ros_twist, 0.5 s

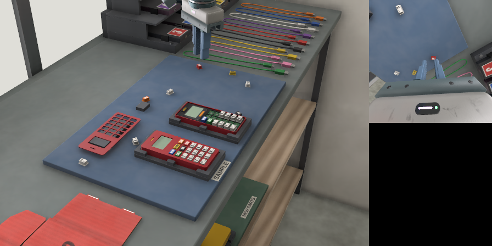R 654 -149 61, 0 0 -100, 81 -58 0, 19. Camera 301 816 556, 31 -76 -57, -92 -38 0

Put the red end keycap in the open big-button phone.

twist: {linear: {x: 0.008, y: -0.013, z: -0.026}, angular: {x: 0.00, y: -0.01, z: -0.23}}
gripper: {position: 0.019}
